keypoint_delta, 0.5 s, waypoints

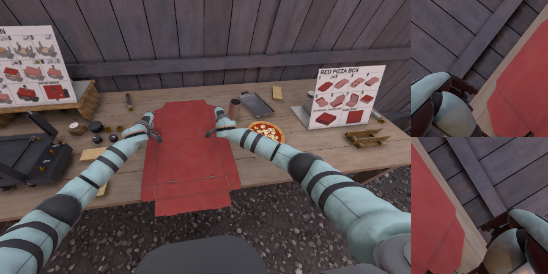R 74 530 578, 10 83 55, -18 -53 83, 58, tips 14 -8 104, 13 88 104, 5 37 63. L -246 531 534, -7 85 52, -2 52 -85, 57, tips 13 8 103, 13 -88 104, 5 -37 63. Base. Head -8 44. Camera 566, 1 77 64, 100 -1 0

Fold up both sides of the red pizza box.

R508502434502502495499495505t501494498i501501500m500500500 L509500431498503497498498505t501500500i501499500m500500500
